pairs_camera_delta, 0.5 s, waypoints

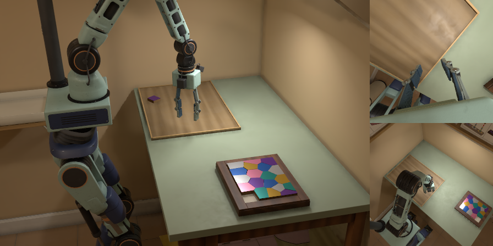R 12 -38 1831, 4 88 47, 89 18 -42, 62. Base. Camera 907, -3 -88 -47

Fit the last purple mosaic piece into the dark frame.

position x=-95 y=-80 z=+163 rotation rx=+0.4 ry=+9.8 rz=+5.6 | base forward=+0 left=+0 turn_left=+0.0
